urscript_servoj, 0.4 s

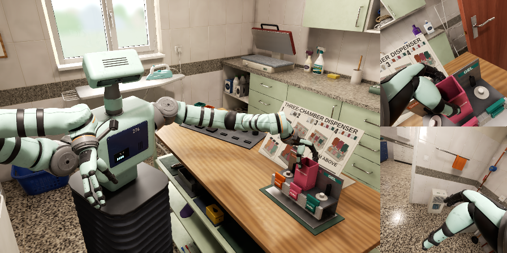R joints 11 126 36 144 -119 100 -78, 350 -261 339, 43 20 -88, 59 -80 11, 81, tips 13 -10 103, 18 89 104, 3 90 105. L joints 59 56 -29 84 69 -114 131, 631 395 189, 33 -12 -93, -40 -91 -3, 62, tips 12 -2 104, 18 -77 106, 3 -77 105. Torso joints 273. Base. Camera 853 -536 760, -59 69 -43, 77 64 -3
servoj([0.1886, 2.2032, 0.6230, 2.5142, -2.0796, 1.7395, -1.3578]) # right
rq_move(0) # right
set_thumb([0.013, -0.010, 0.103]) # right
set_index([0.018, 0.089, 0.104]) # right
set_middle([0.003, 0.090, 0.105]) # right
servoj([1.0344, 0.9854, -0.4988, 1.4683, 1.2082, -1.9977, 2.2844]) # left
rq_move(58) # left
set_thumb([0.012, -0.002, 0.104]) # left
set_index([0.018, -0.077, 0.106]) # left
set_middle([0.003, -0.077, 0.105]) # left
set_torso([0.273])
set_base([0.000, 0.000, 0.0000])

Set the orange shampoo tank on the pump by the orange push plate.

servoj([0.1905, 2.2046, 0.6255, 2.5159, -2.0772, 1.7415, -1.3567]) # right
servoj([0.9524, 1.1188, -0.4082, 1.6596, 1.3785, -2.1419, 2.3943]) # left
rq_move(28) # left
set_thumb([0.013, 0.003, 0.104]) # left
set_index([0.017, -0.081, 0.105]) # left
set_middle([0.003, -0.081, 0.105]) # left
set_base([0.000, 0.000, -0.0001])
